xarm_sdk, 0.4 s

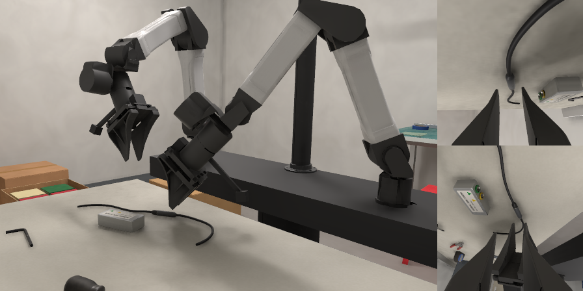R 377 -179 923, 3 61 -79, -99 -10 -12, 34. L 345 -50 834, 35 -60 -72, 87 50 0, 28. Camera 844 609 1100, -68 -72 -16, -73 69 1
right.set_servo_cartesian([377.1, -179.5, 922.9, -171.6, 36.7, -79.1])
right.set_gripper_position(380)
left.set_servo_cartesian([345.5, -49.6, 834.4, 179.7, 43.9, 119.8])
left.set_gripper_position(317)

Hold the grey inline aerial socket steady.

right.set_servo_cartesian([377.0, -179.5, 922.8, -171.7, 36.7, -79.2])
left.set_servo_cartesian([349.2, -54.7, 816.5, 179.5, 44.5, 119.5])
